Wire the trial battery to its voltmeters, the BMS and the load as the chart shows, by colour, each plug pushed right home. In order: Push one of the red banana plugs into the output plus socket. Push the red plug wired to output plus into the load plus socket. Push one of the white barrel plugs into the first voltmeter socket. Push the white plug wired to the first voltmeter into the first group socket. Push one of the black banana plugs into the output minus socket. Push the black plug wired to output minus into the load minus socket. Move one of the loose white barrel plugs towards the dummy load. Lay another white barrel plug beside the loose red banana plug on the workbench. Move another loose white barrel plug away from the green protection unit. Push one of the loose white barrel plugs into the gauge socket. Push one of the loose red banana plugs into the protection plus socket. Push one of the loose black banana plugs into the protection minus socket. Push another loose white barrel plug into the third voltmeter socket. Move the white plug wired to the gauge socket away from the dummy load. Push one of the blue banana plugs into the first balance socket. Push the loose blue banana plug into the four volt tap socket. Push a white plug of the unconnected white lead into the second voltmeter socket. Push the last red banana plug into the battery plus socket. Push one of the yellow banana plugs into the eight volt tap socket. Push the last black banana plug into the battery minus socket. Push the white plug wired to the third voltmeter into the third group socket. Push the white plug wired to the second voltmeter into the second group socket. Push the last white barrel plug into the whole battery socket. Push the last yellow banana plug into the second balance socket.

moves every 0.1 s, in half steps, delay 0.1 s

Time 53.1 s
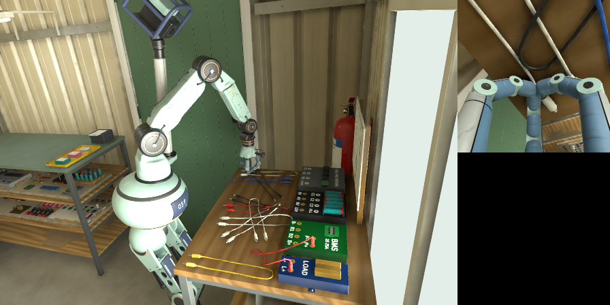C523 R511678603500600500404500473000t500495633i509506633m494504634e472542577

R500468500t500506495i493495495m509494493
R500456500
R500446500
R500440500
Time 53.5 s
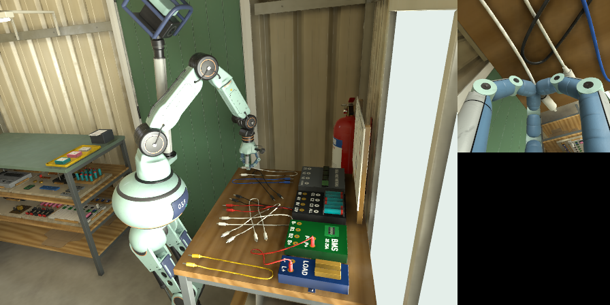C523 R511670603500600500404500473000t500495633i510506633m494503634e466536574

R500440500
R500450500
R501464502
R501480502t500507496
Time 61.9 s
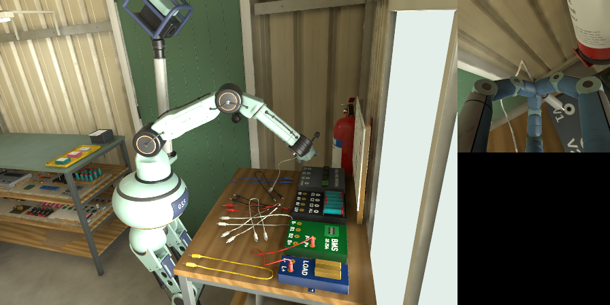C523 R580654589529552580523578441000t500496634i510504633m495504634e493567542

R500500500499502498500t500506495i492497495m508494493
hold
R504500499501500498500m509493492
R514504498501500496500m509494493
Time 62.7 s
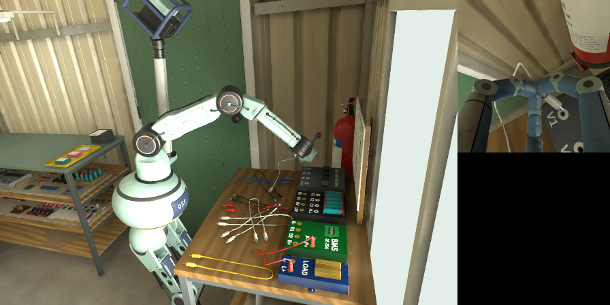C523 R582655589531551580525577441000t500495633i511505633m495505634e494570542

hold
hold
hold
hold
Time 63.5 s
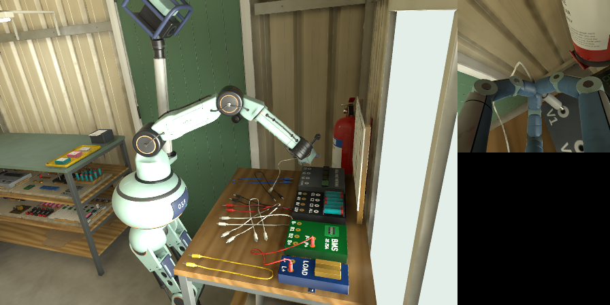C523 R581657589531551580525577441000t500495634i511505633m495505634e494570542

R499512502
R499510502
R499508502
R499508502
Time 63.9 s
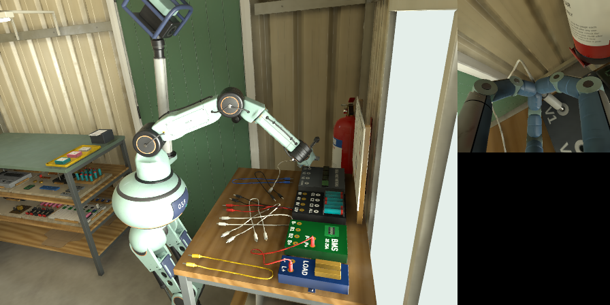C523 R580660589531551580525577441000t500495634i511505633m495505634e494572542

R499504496
R500498487498500501500
R501496483487500506500t500507495i490496494m510493492
R501498481476498509500t500508494i489496493m511492491
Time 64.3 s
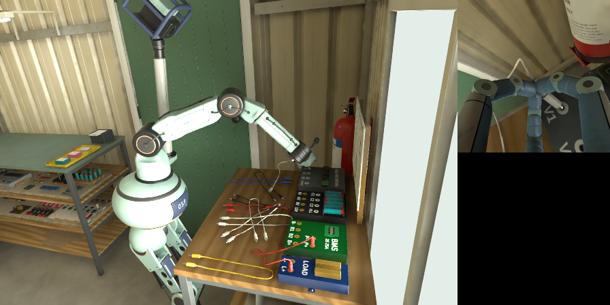C523 R580660588531553579524576440000t500495634i511504633m495504634e494571542

R501500483470498511500t500510493i488495491m513492489
R502502485469500513500t500509493i489496492m512492490
R502506487467500514500t500506496i492498495m508495494
R502508491465500515500i494499496m507495495
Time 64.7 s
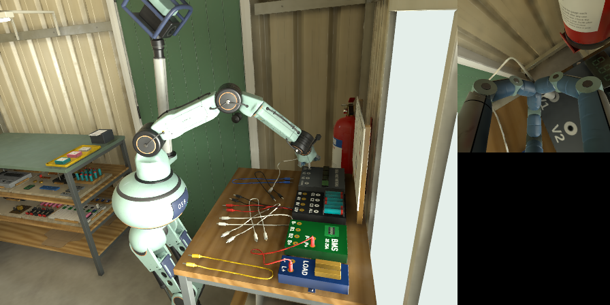C523 R580660585526569568520565427000t500495634i511504633m495504634e493567544

R501510498465500515500
R502510499465500515500i493499496
R502510501465500515500i492498496m508495494
R502512501464500513500t500507496i491498495m509495493
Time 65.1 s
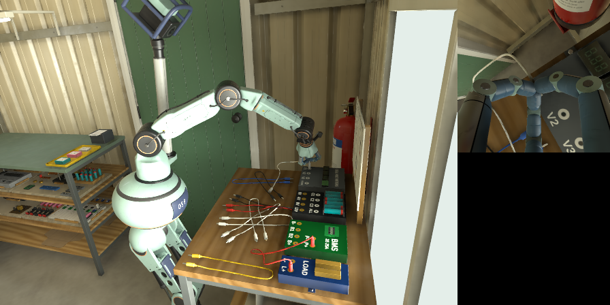C523 R580661583517587546514544411000t500495633i511503633m494503634e493566551

R501512502464500513500t500506497i493499497m507496495
R500512500465500515500
R502512499469500513500t500506496i493499496m508496494
R501512498474502510500t500507496i492498496m509495494
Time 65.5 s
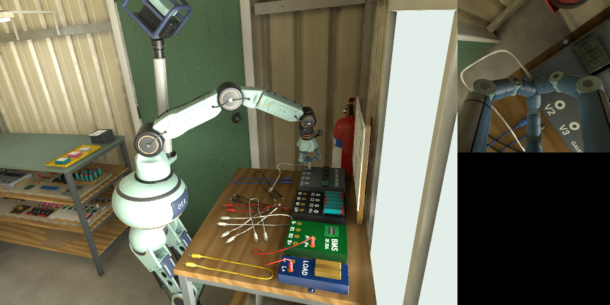C523 R580661583510596525511524403000t500495633i511503633m494503634e494570557

R501516496483502507500t500506497i493499497m507496495
R501520496
R500522494
R500524494i493499497
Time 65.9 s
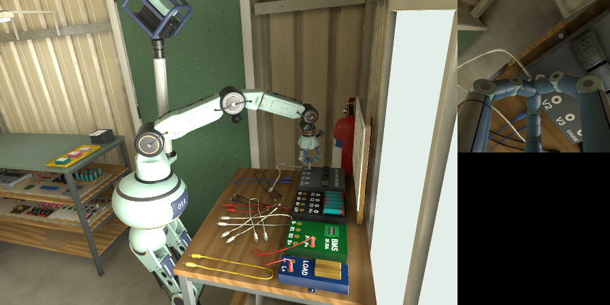C523 R581662583506599513509513401000t500495633i511503633m494503634e495574561

R501520496m508496495
R499522496
R501522496
Rt500506496i492498497m509496494
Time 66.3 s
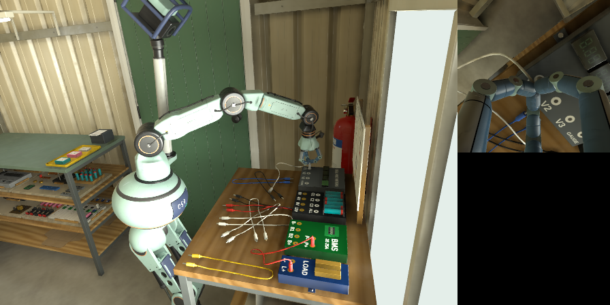C523 R581663582506599513509512401000t500495633i511503632m493503634e495575561

Rt500507496i492498497m510495494
Ri491498496m511495493
Rt500508496
Rt500509495i490497495m512494492
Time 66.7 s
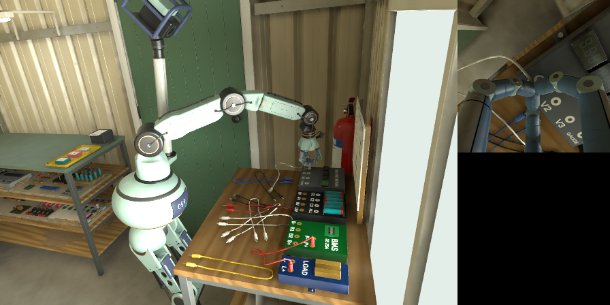C523 R581663582506599513509512401000t500495633i511503631m493502633e495575561

Rm513494492
R501514498t500504496i493499497m508497494
R501510498t500494499i500503500m498502498
R501504498t500487500i506506501m491507499
R499498498t500486501i507507503m490508500
R499496498t500488501i507508503m492507501
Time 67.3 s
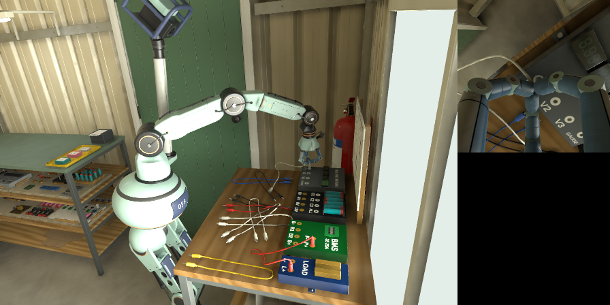C523 R581663582505599513509512401007t500489632i512504630m490504632e495575561

R500490500t500492500i503503501m496503500
R498480499m499501500
R493466498t500501500
R475448486500502500500t500503500
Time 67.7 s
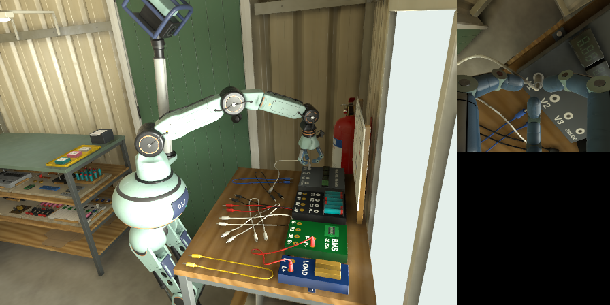C523 R580660581505599513509512401027t500476632i518510633m483510632e494572560

R451434475498504501500t500504500
R429438463495508504500t500502500
R412456455493514506500
R404476449493516506500
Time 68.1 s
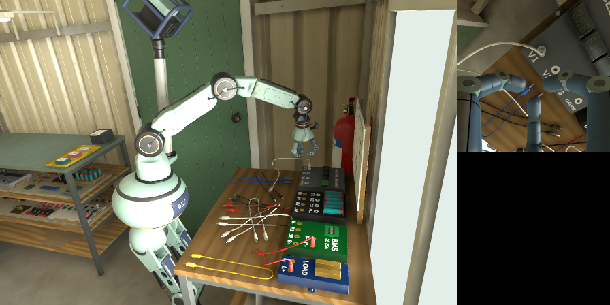C523 R571648576505599511506511401024t500480632i518510633m483510632e487556558

R401488446492516507500
R399500446492516509500
R399510448492516507500
R409520452492516507500
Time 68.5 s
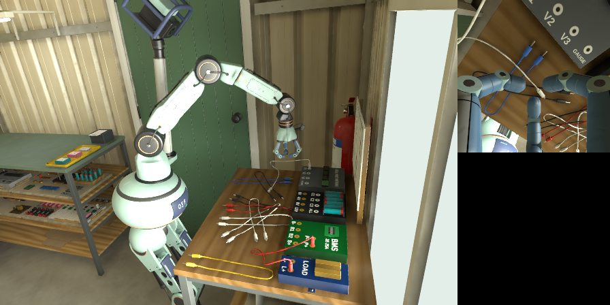C523 R547645563502600505492505400024t500480632i518510633m483510632e470535552

R424524462493514504500
R451526475495510504500
R475522486497506503500
R490514495
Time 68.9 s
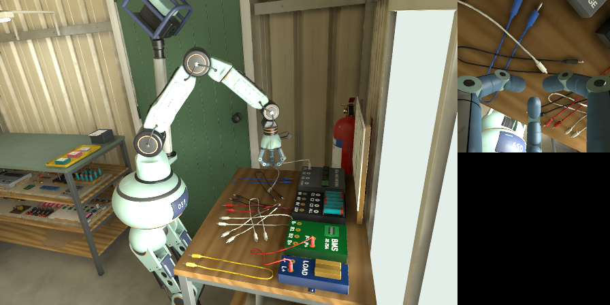C523 R533650556500600501482501402024t500480632i518510633m483510632e466532550

hold
hold
R501502502500488500500
R503504503500474500500
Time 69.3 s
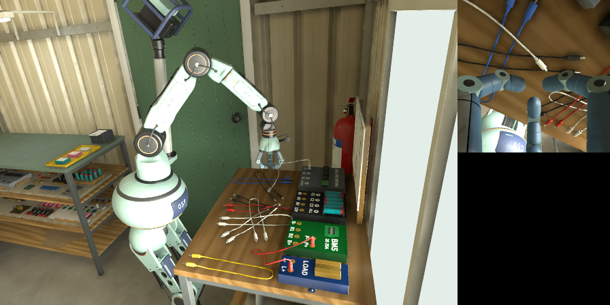C523 R532651556500600500483500401024t500480632i518510633m483510632e466532550

R506508505499458498500
R509512508499446498500
R509514510500440500500
R509516510500440500500
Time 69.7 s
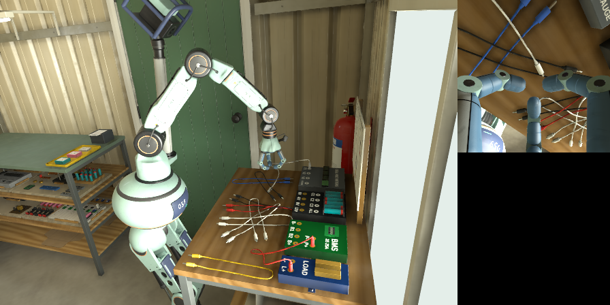C523 R534653557501600500518499402024t500480632i518510633m483510632e468534551

R509518510501442498500
R510520512501440498500
R510522512500438500500
R512526511500440500500
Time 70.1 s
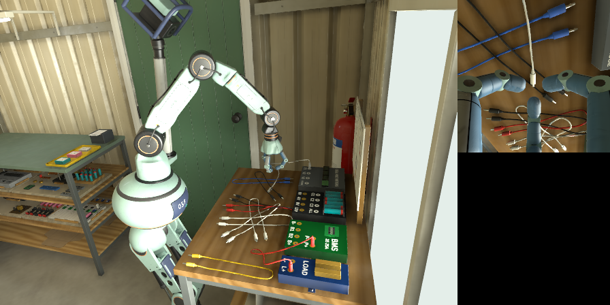C523 R536657559502600500560499420024t500480632i518510633m483510632e471536552

R509532510500440500500
R507538508499444502500
R504552505499462502500
R502562501500482500500
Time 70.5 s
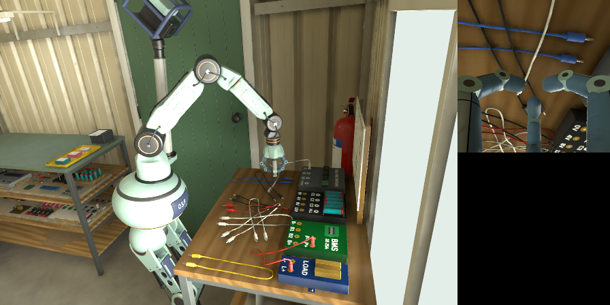C523 R537664561500600500586500449024t500480632i518510633m483510632e475540553

R501558498500494500500
R499548498500498500500
R500532500
R500520500
